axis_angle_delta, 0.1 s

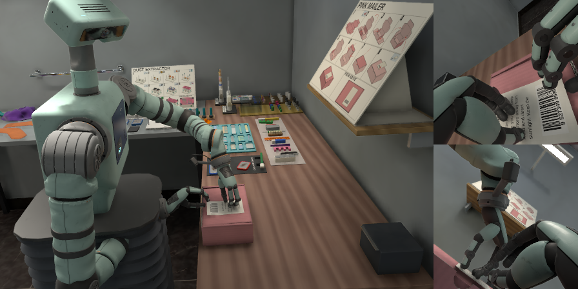R 300 -1 98, 89 11 -45, 45 -5 89, 14, tips 13 26 105, 17 52 105, 3 53 105. L 378 13 78, -1 2 -100, -46 89 2, 19, tips 12 -23 105, 18 -54 105, 3 -56 104. Base. Camera 282 -931 688, 7 92 -40, 99 -10 -6

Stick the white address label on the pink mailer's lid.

right position: 0.1 0.0 0.0; rotation: 0.06 1.00 0.00 0.1; thumb: 0.0 0.0 0.0; index: 0.0 0.0 0.0; middle: 0.0 0.0 0.0
left position: 0.1 0.1 -0.9; rotation: 0.78 0.60 0.15 0.9; gripper: 2.6; thumb: 0.0 0.0 -0.1; index: 0.0 -0.8 0.2; middle: -0.1 -0.4 0.2
base: 0.0 0.0 0.0
